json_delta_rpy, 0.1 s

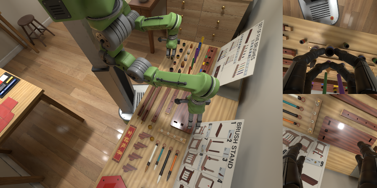R 412 -400 177, 0 0 -100, 0 100 0, 126, tips 18 -74 147, 18 74 147, -18 74 147, -18 -74 147. L 330 58 106, 0 0 -100, 23 97 0, 16, tips 18 15 146, 18 -17 147, -18 -7 143, -18 6 143. Base. Camera 279 -664 866, -16 47 -87, 99 7 -15

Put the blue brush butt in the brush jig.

{"left": {"position": {"x": 15.9, "y": -6.3, "z": 13.1}, "rotation": {"roll": 0.0, "pitch": 0.0, "yaw": -0.3}, "grip": 0.01}}
